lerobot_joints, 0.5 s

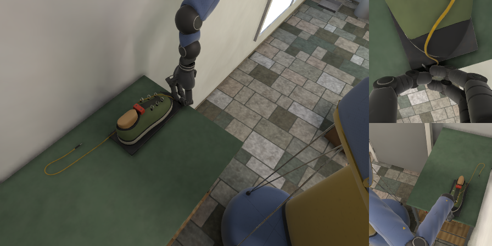R joints 90 65 -125 116 -51 -14 -166, 584 -407 4, 8 9 -99, 52 -85 -4, 0, tips 0 -9 158, 15 8 160, -15 4 159. Torso joints 824. Base. Camera 585 218 792, -2 -54 -84, -100 -4 5
{"j1.pos": 89.9, "j2.pos": 64.7, "j3.pos": -124.6, "j4.pos": 116.0, "j5.pos": -51.1, "j6.pos": -14.5, "j7.pos": -165.8, "grip.pos": 0, "thumb_x.pos": 0.0, "thumb_y.pos": -8.7, "thumb_z.pos": 157.9, "index_x.pos": 15.2, "index_y.pos": 7.6, "index_z.pos": 159.7, "middle_x.pos": -15.2, "middle_y.pos": 4.3, "middle_z.pos": 159.3, "t1.pos": 824.1, "forward.pos": 0.0, "left.pos": 0.0, "turn_left.pos": 0.0}

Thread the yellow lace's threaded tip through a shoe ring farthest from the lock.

{"j1.pos": 91.6, "j2.pos": 65.7, "j3.pos": -122.4, "j4.pos": 118.6, "j5.pos": -55.6, "j6.pos": -15.2, "j7.pos": -150.8, "grip.pos": 0, "thumb_x.pos": 0.0, "thumb_y.pos": -5.7, "thumb_z.pos": 156.2, "index_x.pos": 15.2, "index_y.pos": 5.1, "index_z.pos": 158.5, "middle_x.pos": -15.2, "middle_y.pos": 2.2, "middle_z.pos": 158.3, "t1.pos": 824.3, "forward.pos": 0.0, "left.pos": 0.0, "turn_left.pos": 0.0}
